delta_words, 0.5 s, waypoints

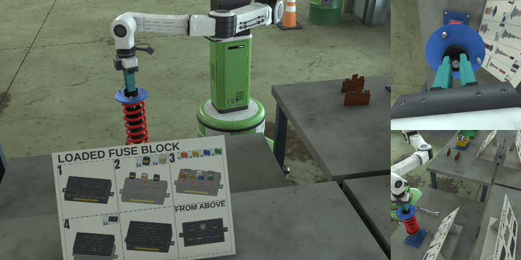R -265 688 1434, 0 100 -1, 43 -1 -90, 18. Base. Camera 1079, -2 53 85, 100 4 0

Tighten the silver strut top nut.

R right 0 cw 5 close 18 B500500500
